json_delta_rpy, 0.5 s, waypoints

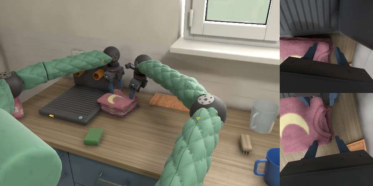R 980 167 92, 16 33 -93, 99 -8 14, 58. L 995 288 91, 12 0 -99, 96 -27 11, 58. Camera -114 -372 744, 80 37 -47, 41 -91 -2

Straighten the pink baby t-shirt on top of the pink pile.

{"right": {"position": {"x": -1.4, "y": 0.5, "z": 24.1}, "rotation": {"roll": -0.3, "pitch": -0.5, "yaw": -0.5}, "grip": 0.49}, "left": {"position": {"x": -8.2, "y": 5.4, "z": 27.8}, "rotation": {"roll": -0.6, "pitch": 1.0, "yaw": 1.1}, "grip": 0.48}}
